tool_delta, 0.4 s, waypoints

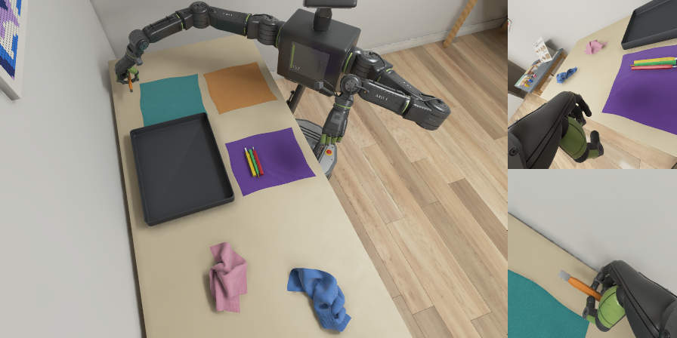R -566 1004 1079, 1 100 0, -96 1 -27, 5, tips 18 31 106, 19 56 107, 7 45 64, -10 42 57, -22 41 52. L 272 930 698, -1 100 0, 40 0 92, 17, tips 17 -24 106, 17 -69 108, 7 -44 74, -10 -40 66, -22 -39 59. Base. Camera 1835, 0 85 52, 100 0 0

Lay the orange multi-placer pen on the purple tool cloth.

R544444475500500500497t500502499i500496498m500500500r500499501l501499501 L500500500500500500499t500499500i500499500m500500499r500500500l500500499 B500500500
